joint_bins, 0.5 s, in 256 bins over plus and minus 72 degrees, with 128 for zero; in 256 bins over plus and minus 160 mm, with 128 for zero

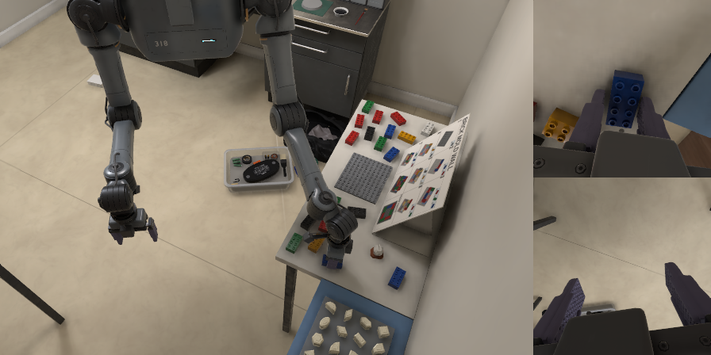R joints 7 0 -6 94 2 -101 4, 469 -206 119, 0 0 -100, 0 -100 0, 94. L joints 29 4 16 50 22 -78 35, 550 390 27, 0 0 -100, 95 -30 0, 39. Torso joints 659. Base. Camera 1117 143 1193, -62 5 -79, 9 100 -1

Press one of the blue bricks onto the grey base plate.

128 128 128 128 128 128 128 255 129 128 129 125 128 130 129 1 128 128 128 128
